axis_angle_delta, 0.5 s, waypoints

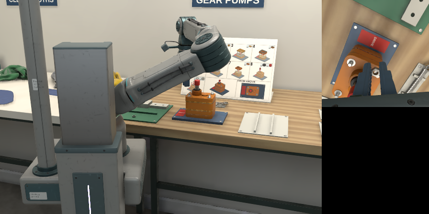R 365 -284 128, 0 1 -100, 98 22 0, 12. Camera -1068 -212 492, 95 2 -31, 2 -100 -1

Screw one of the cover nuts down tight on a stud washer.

position: 0.5 -2.1 -1.2; rotation: -0.01 -0.01 1.00 10.0; gripper: 0.0
